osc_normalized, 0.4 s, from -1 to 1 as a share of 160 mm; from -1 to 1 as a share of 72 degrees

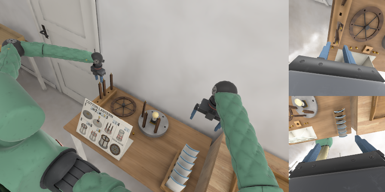R 570 -552 1349, 0 0 -100, 0 -100 0, 110. L 767 276 1031, 0 0 -100, -2 -100 0, 40. Base. Camera 2 -463 1981, 63 26 -73, 49 -86 11

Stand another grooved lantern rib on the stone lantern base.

[-0.002, 0.001, 0.002, 0.000, 0.000, 0.000, -1.00, 0.001, 0.003, -0.178, 0.000, 0.000, 0.000, 0.27, 0.000, 0.000, 0.000]
